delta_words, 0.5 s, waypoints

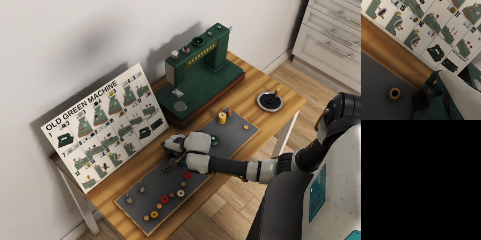R -21 1214 742, 0 100 0, -71 0 70, 26, tips 16 18 106, 17 76 107, 7 43 74, -10 40 66, -21 39 60. Base. Camera 1222, 0 80 61, 100 0 0

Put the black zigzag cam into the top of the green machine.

R left 1 down 2 tipaway 0 close 7t501505500i500495500m500501500r500500500l500500500 B500500500
